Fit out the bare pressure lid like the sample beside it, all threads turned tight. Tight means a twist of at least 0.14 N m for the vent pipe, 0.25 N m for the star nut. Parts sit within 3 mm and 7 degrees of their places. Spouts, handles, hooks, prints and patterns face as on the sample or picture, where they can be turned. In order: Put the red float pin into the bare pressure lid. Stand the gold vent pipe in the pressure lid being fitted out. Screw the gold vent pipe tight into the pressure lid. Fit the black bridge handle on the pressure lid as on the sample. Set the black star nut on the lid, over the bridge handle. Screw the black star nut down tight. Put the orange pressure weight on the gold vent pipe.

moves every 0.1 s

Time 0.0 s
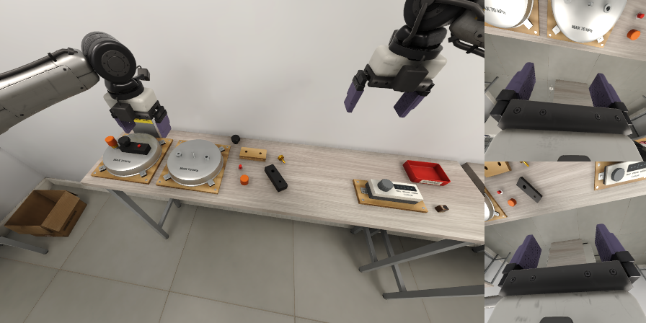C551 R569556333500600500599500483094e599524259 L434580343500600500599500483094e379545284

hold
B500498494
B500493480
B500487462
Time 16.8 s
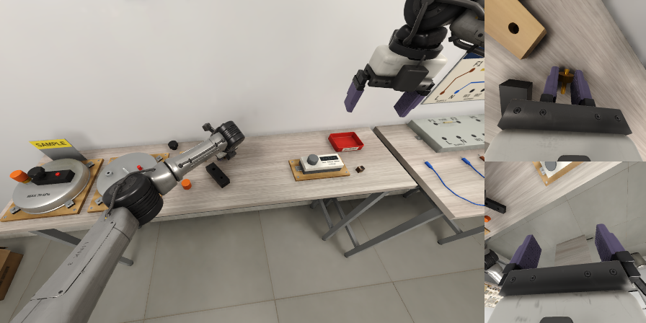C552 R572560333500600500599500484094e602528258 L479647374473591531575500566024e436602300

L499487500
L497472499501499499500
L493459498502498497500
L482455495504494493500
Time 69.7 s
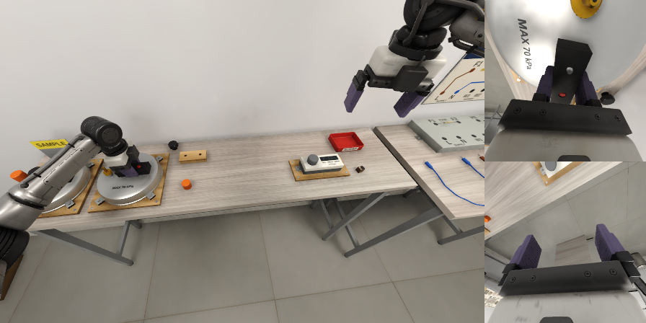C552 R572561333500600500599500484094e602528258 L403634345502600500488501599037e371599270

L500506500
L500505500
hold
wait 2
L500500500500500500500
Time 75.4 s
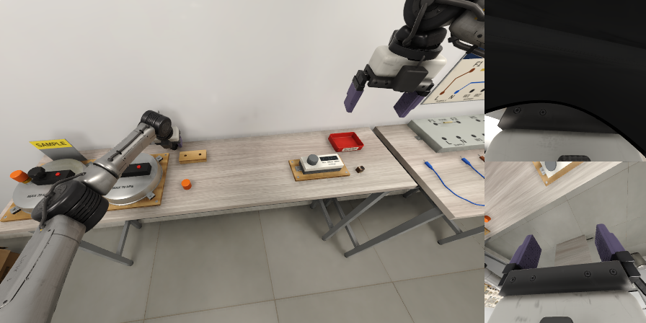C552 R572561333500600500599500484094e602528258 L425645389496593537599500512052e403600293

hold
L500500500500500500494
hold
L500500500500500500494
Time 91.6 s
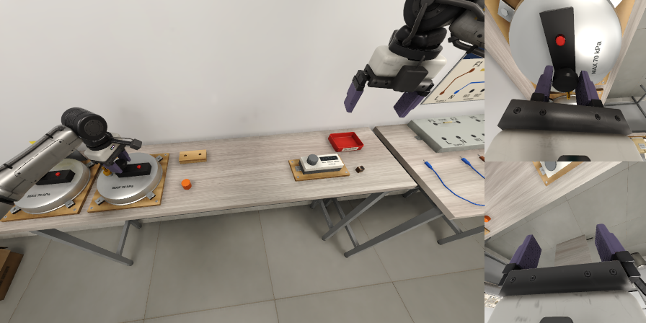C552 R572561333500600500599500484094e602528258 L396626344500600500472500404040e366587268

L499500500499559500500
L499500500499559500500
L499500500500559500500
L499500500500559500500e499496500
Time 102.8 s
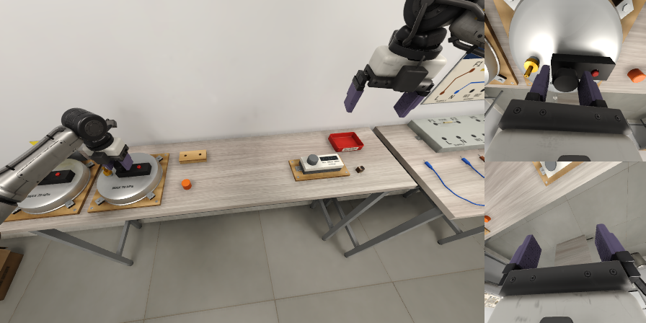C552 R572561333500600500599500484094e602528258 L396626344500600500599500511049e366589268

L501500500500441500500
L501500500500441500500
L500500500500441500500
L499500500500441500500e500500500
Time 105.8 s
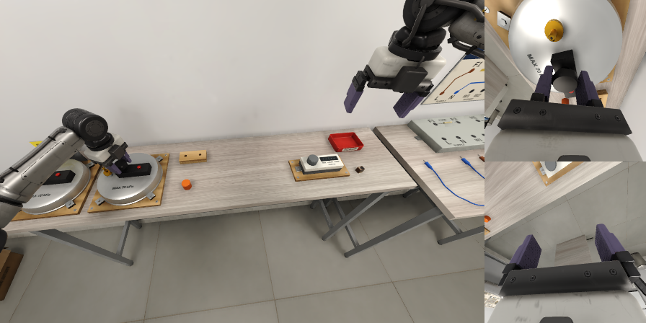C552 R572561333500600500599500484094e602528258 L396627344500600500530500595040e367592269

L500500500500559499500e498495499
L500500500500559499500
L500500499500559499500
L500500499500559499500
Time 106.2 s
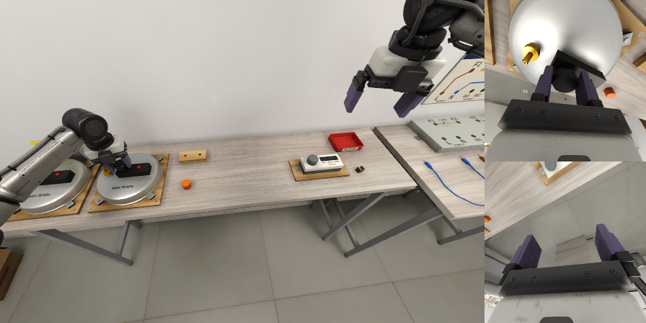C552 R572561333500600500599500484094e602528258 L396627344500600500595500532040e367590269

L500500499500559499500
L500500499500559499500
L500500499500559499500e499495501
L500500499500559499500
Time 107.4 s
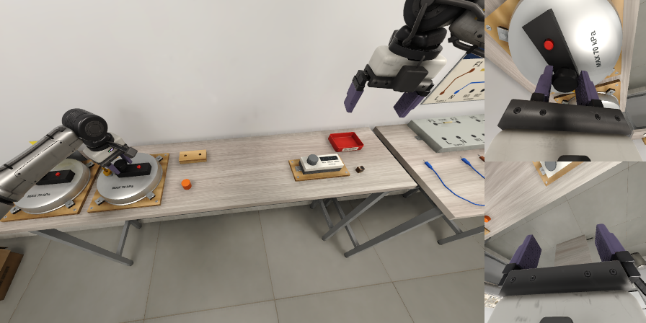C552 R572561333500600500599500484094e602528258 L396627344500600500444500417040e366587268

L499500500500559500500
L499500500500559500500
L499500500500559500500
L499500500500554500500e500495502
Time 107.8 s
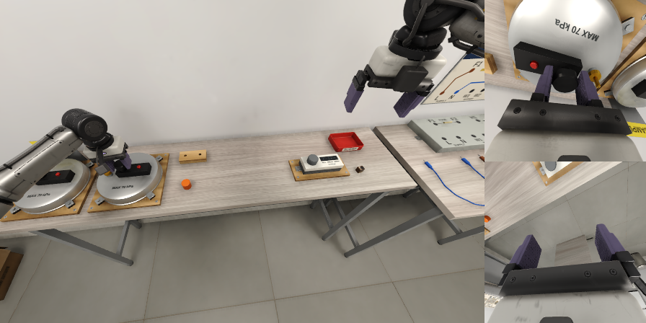C552 R572561333500600500599500484094e602528258 L396627344500600500401500485040e366587268

L500500501500545500500
L500500501500531500500
L500500501500515500500
hold
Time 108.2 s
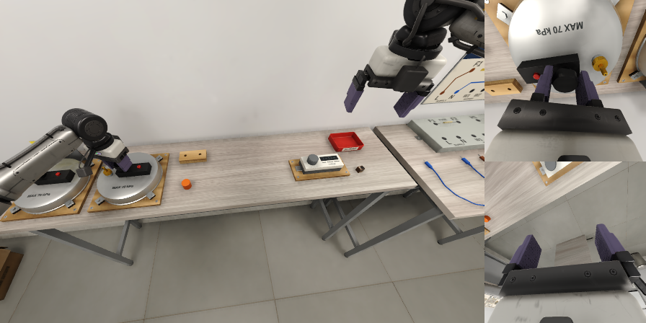C552 R572561333500600500599500484094e602528258 L396627344500600500402500522040e365586268

hold
L500500501500500500510
L500500501500500500509
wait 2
L500500500
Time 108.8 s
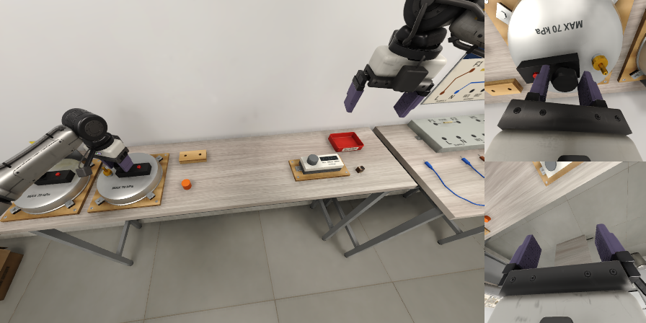C552 R572561333500600500599500484094e602528258 L396627344500600500403500522049e366586268

hold
L500500499500497500500
L500500500500486500500
L500500500500472500500
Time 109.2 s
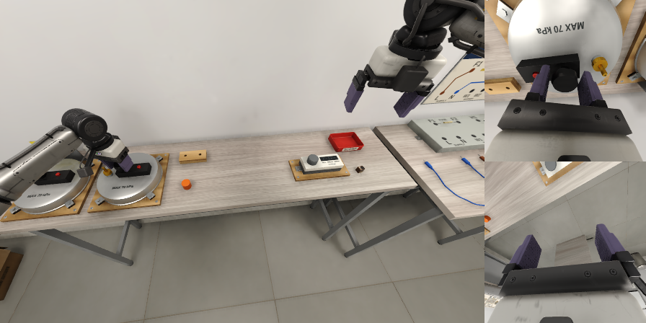C552 R572561333500600500599500484094e602528258 L396627344500600500401500515049e365586268

L500500500500457500500
L500500500500447500500
L500500500499442500500
L500500500499441500500
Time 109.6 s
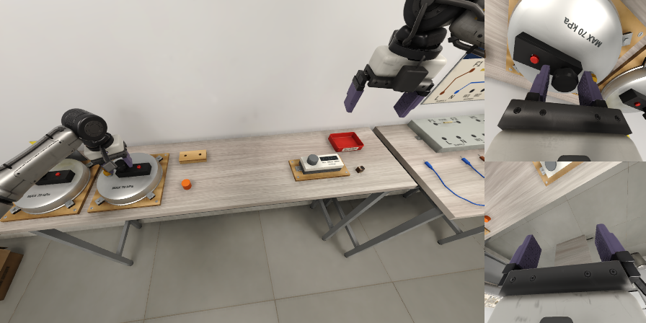C552 R572561333500600500599500484094e602528258 L396627344501600500414500448049e366587268

L500500500500441501500e500499500
L500500500500441501500
L500500500500441500500
L500500500500441500500
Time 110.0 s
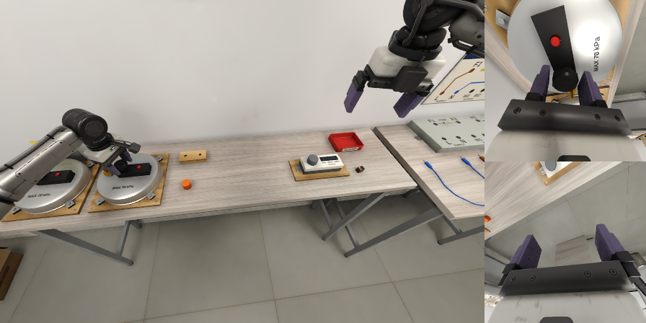C552 R572561333500600500599500484094e602528258 L396627344500600500481500402049e366588268

L500500500500441500500
L500500500500442500500
L500500500500442500500e500501500
L501500500500441500500
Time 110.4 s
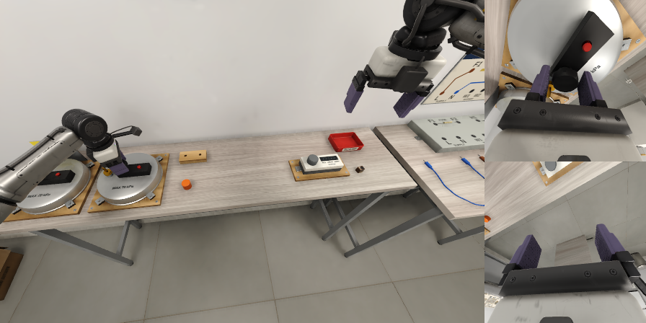C552 R572561333500600500599500484094e602528258 L396627344500600500559500419049e366589268

L500500500500441500500
L500500500499441500500
L500500500499441500500e501501501
L500500500500441500500
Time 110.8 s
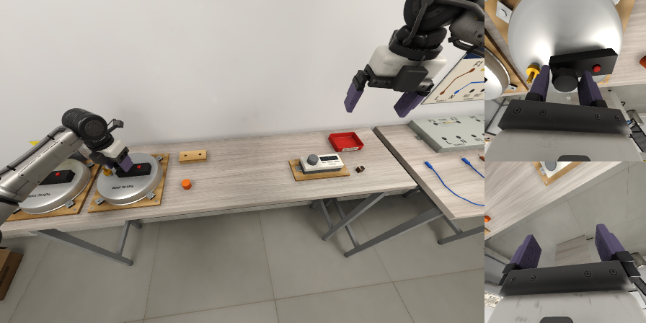C552 R572561333500600500599500484094e602528258 L396627344500600499599500490049e366590268

L500500500500441500500
L500500500500441500500
L500500500500441500500
L500500500500441500500e500500500
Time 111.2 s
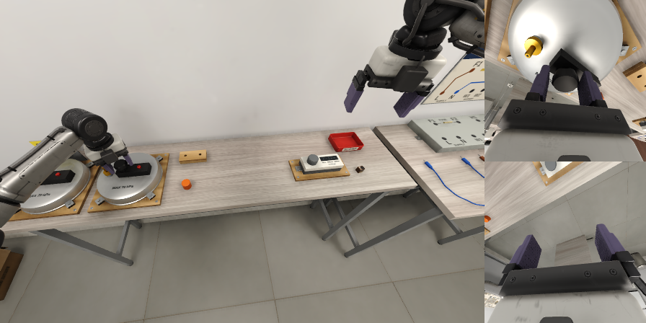C552 R572561333500600500599500484094e602528258 L396627344500600500574500567049e367591268

L500501500500442500500
L500500500500441500500
L500500500499441500500
L500499500500443500500
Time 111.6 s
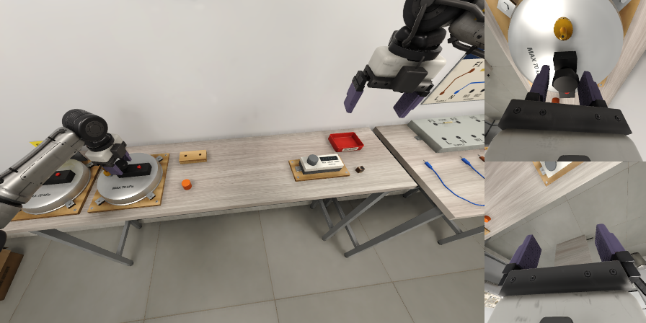C552 R572561333500600500599500484094e603528258 L396627344500600500511500599049e367592268

L500500500500450500500
L500500500500461500500e500500500
L500500500500477500500
hold
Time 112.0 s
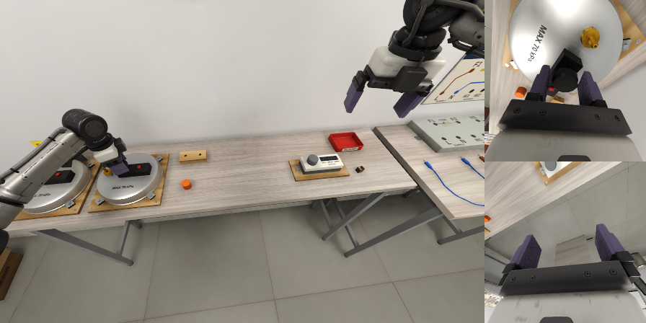C552 R572561333500600500599500484094e602528258 L396627344500600500450500586049e367592268

hold
L500500500500501500494
hold
hold
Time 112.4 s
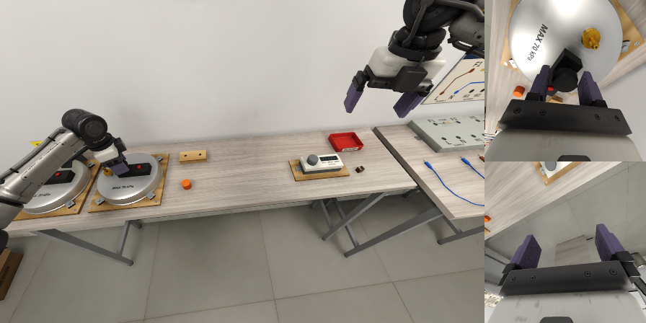C552 R572561333500600500599500484094e602528258 L396627344500600500447500585049e367593268

hold
L500500500500500500494
hold
L500500500500500500494
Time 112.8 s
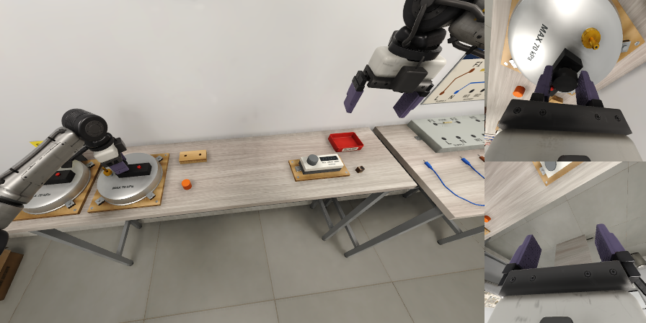C552 R572561333500600500599500484094e602528258 L396627344500600500447500585041e367593268

hold
L500500500500502500500
L500500500500513500500
L500500500500526500500
L500500500500541500500
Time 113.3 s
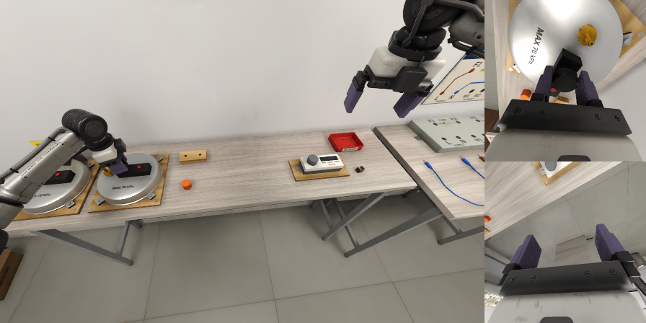C552 R572561333500600500599500484094e603528258 L396627344500600500463500593040e367592268

L500500500500550500500
L500500500500555500500
L500500500500556500500
L500500500500556500500e498493500
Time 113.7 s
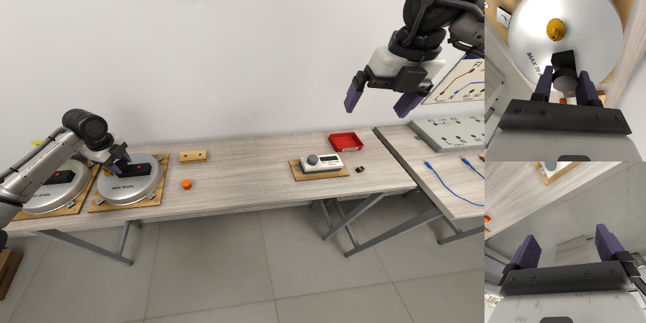C552 R572561333500600500599500484094e602528258 L396627344500600500536500593040e367592268

L500500500500556500500
L500500500500556500500
L500501500500556500500
L500501500500556500500
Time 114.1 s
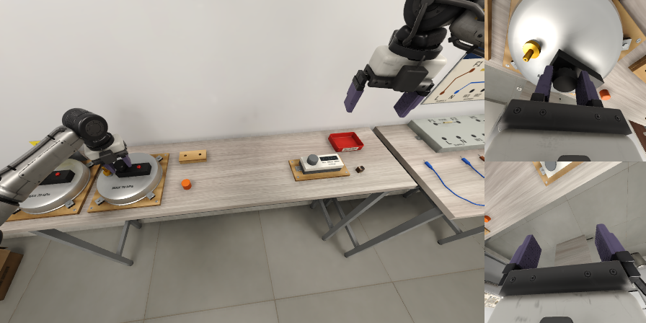C552 R572561333500600500599500484094e602528258 L396627344500600500591500541040e366590269

L500501500500556499500
L500501500500556499500
L500501500500556499500
L500501500500556499500
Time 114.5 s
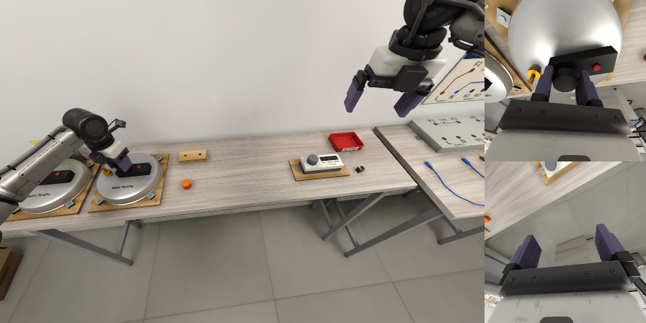C552 R572561333500600500599500484094e602528258 L396627344500600500593500464040e366589269

L500501500500556499500e498496498
L500501500500556499500
L500501500500556499500
L499501500500557499500
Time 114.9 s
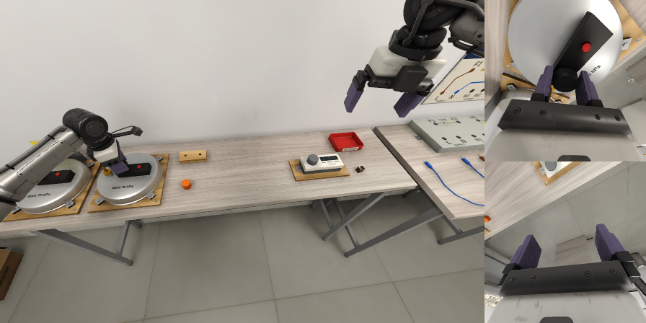C552 R572561333500600500599500484094e602528258 L396627344500600500540500408040e366588268

L499501500500557499500
L499501500499556500500
L499501500499555500500
L499501500500556500500e499495500
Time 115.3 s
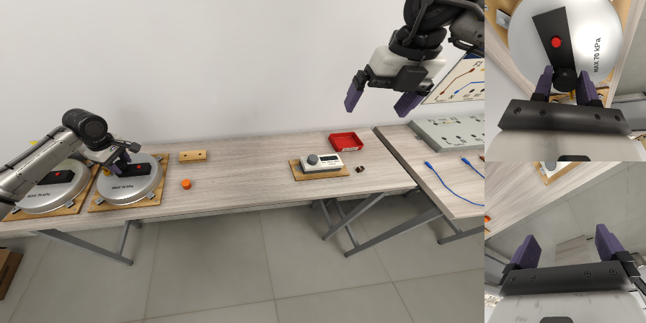C552 R572561333500600500599500484094e602528258 L396627344500600500463500407040e366588268

L499501500500556500500
L499501500500556500500
L499501500500555500500
L500501500500549500500
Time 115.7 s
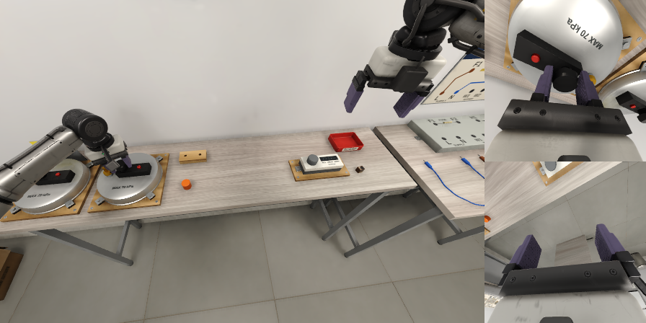C552 R572561333500600500599500484094e602528258 L396627344500600500408500461040e366587268

L500501500500541500500
L500501500500533500500
L500501500500527500500
L500500500500521500500
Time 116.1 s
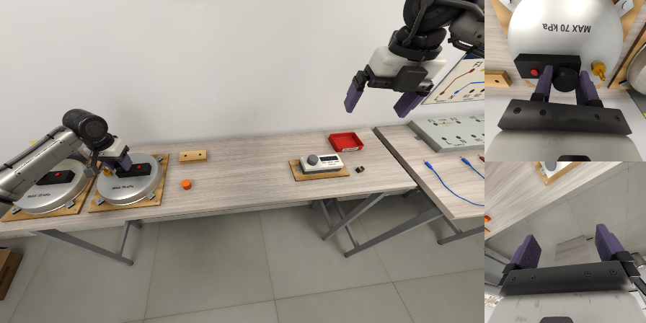C552 R572561333500600500599500484094e602528258 L396627344500600500400500506041e366587268

L500500500500517500500
L500500499500511500500
hold
hold
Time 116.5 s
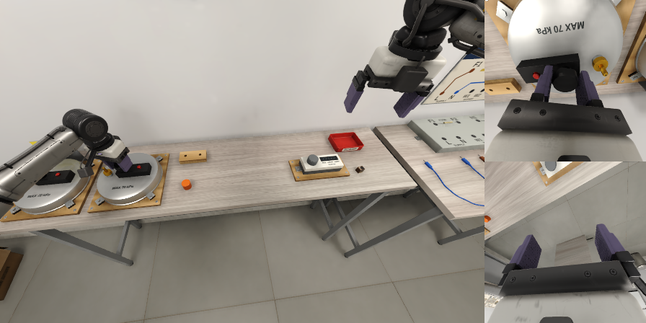C552 R572561333500600500599500484094e602528258 L396627344500600500402500520041e366587268

L500500500500502500512
hold
hold
hold
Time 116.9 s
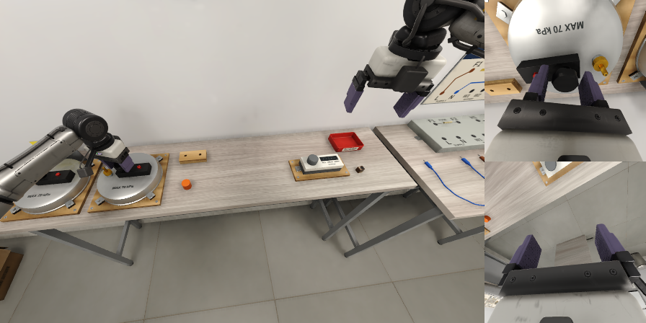C552 R572561333500600500599500484094e602528258 L396627344500600500402500521053e366587268

hold
hold
L500492500
L501483500
L508475499500499500500
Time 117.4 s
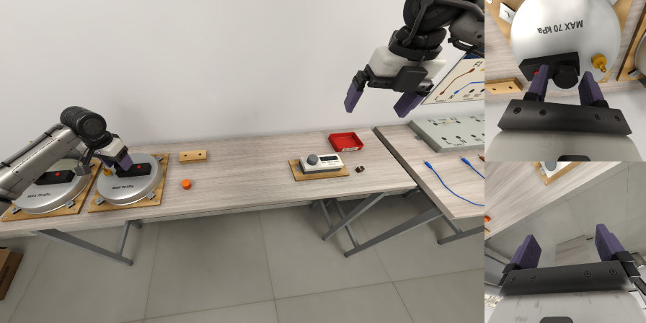C552 R572561333500600500599500484094e602528258 L396624344500600500402500522053e366586269

L519476498500498500496
L535489496500497500500e507496509
L547504494500496500500
L556516492500495500500
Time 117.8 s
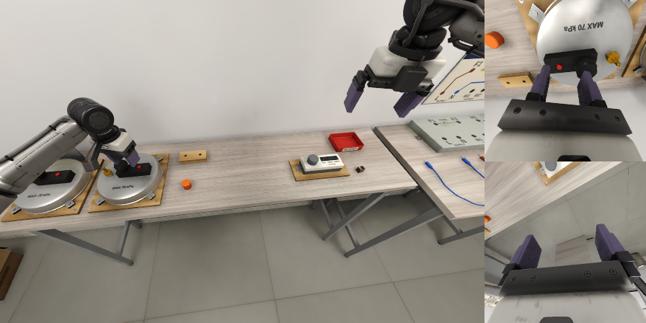C552 R572561333500600500599500484094e602528258 L408619342500600500402500518049e369584272

L559519492500494500500
L560521492500494500500
L559520493499495500500
L555519493500495500500
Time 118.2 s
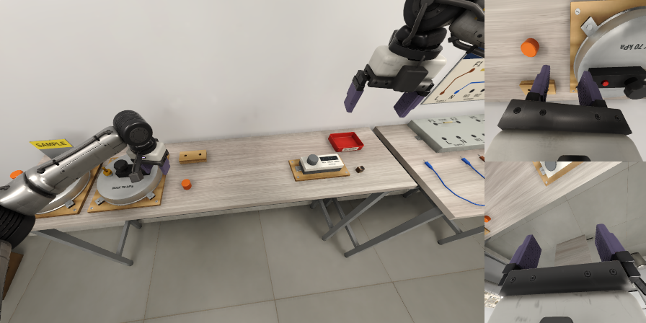C552 R572561333500600500599500484094e602528258 L432627339500600500400500510049e378590280

L550518493500495499500
L535517495
L521516497
L508513499500499500500
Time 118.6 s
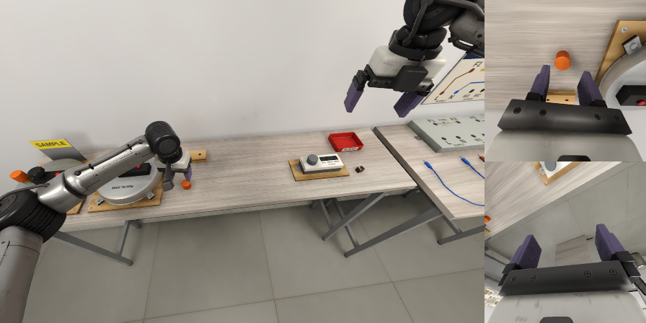C552 R572561333500600500599500484094e602528258 L447633337500600500400500505049e386596285

L502508500
hold
L500501500
hold
L500500500
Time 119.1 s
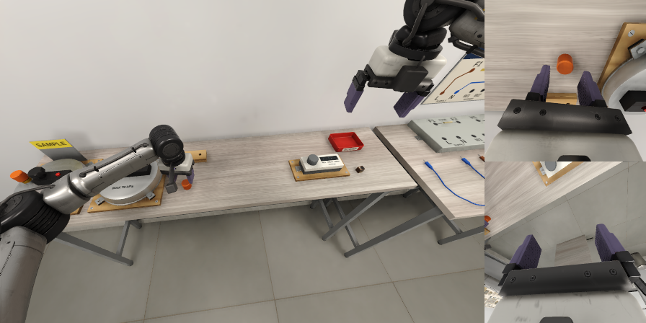C552 R572561333500600500599500484094e602528258 L449636337500600500400500504049e386597285

hold
hold
L500507500
L500516500
L500523500
